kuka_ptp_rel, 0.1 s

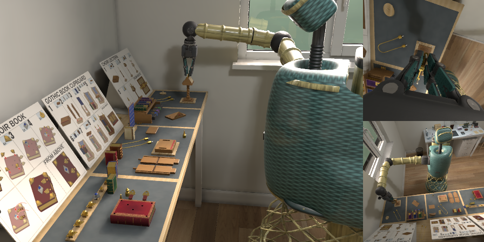R joints 124 65 66 92 -78 -94 100, 747 -516 167, 5 -2 -100, -97 -25 -5, 13. Torso joints 457. Base. Camera -57 1329 658, 39 -85 -36, -91 -42 -1

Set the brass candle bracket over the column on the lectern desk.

PTP_REL {A1 -0.19, A2 -0.12, A3 -0.04, A4 -0.50, A5 0.65, A6 -0.14, A7 -0.31}
GRIP(8.1)
